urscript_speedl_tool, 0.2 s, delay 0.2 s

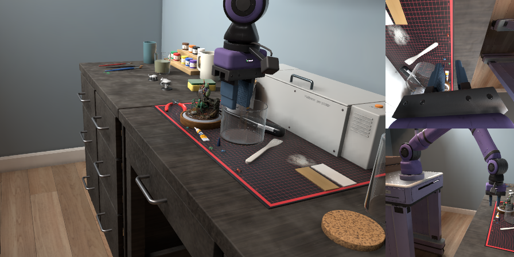R 98 209 720, -1 100 2, -83 0 -56, 25. Camera 358, 2 36 93, 100 -5 0

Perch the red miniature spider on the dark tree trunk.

speedl(in_tool([0.010, 0.000, 0.161, -0.01, 0.03, 0.00]), a=5)
rq_move(186)
